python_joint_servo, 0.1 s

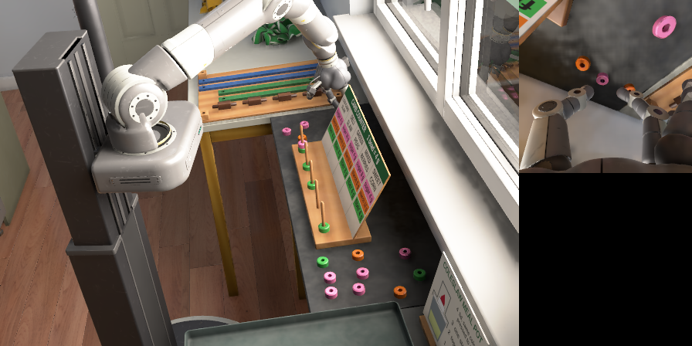R joints -35 66 31 75 -64 44 -56, 503 581 71, 20 17 -97, -65 76 0, 40, tips 0 -33 176, 30 124 157, 0 30 178, -30 125 157. Torso joints 878. Camera 531 -1227 1083, -14 81 -56, 99 10 -11
arm.servo_j([-0.617, 1.154, 0.544, 1.302, -1.121, 0.774, -0.970])
arm.gripper.move(0.040)
arm.move_thumb(0.000, -0.033, 0.176)
arm.move_index(0.030, 0.124, 0.157)
arm.move_middle(0.000, 0.030, 0.178)
arm.move_ring(-0.030, 0.125, 0.157)
torso.move(0.878)

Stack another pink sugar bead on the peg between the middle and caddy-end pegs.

arm.servo_j([-0.616, 1.191, 0.535, 1.267, -1.126, 0.754, -0.979])
